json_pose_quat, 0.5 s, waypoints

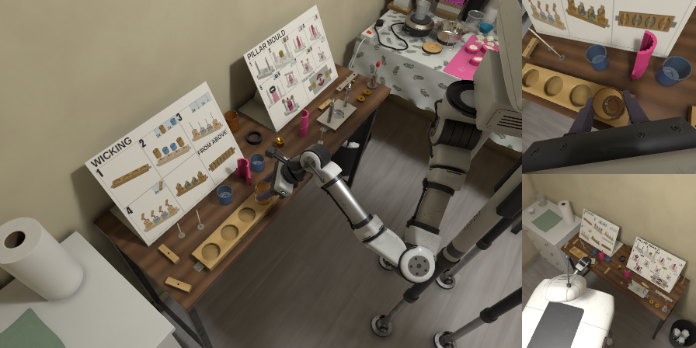R 709 178 64, 62 8 -78, 13 -99 0, 49. Base. Camera 528 782 961, 18 -58 -79, -96 -30 0
{"arm": {"position": [0.709, 0.178, 0.064], "rotation": [0.022, -0.942, -0.059, -0.329], "gripper": 0.049}, "base": [0.000, 0.000, 0.000]}

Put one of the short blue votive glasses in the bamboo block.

{"arm": {"position": [0.710, 0.177, 0.087], "rotation": [0.022, -0.943, -0.061, -0.326], "gripper": 0.063}}
